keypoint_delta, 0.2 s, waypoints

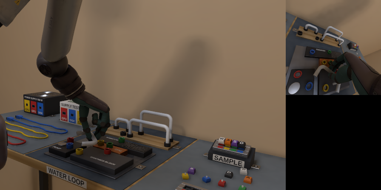R -133 256 772, 0 100 0, 90 0 43, 7, tips 15 33 125, 24 56 125, 6 55 126, -10 41 58, -22 41 53. Camera 328, 1 17 98, 100 -4 0

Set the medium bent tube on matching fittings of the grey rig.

R500500500506499504493499497t500510497i499498499m500496498r500500500l500500500
